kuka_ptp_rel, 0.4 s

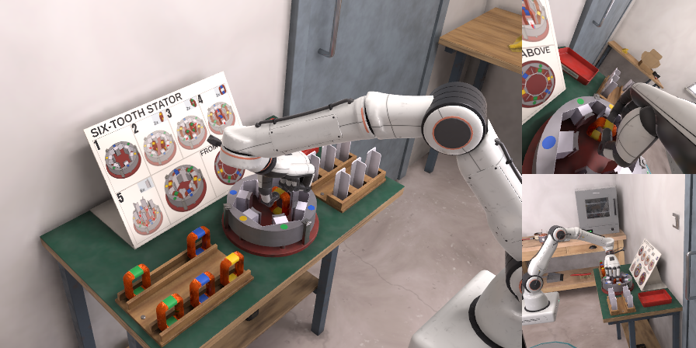R joints -28 33 85 -72 104 95, 623 125 64, 1 -13 -99, 5 -99 13, 6, tips 25 45 155, 26 81 158, 9 64 89, -14 61 79, -31 60 72. Torso joints 388. Base. Camera -103 924 961, 56 -56 -61, -68 -73 4

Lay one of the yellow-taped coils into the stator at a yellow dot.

PTP_REL {A1 1.30, A2 -0.96, A3 1.76, A4 -0.32, A5 -1.68, A6 0.67}
GRIP(0.0)
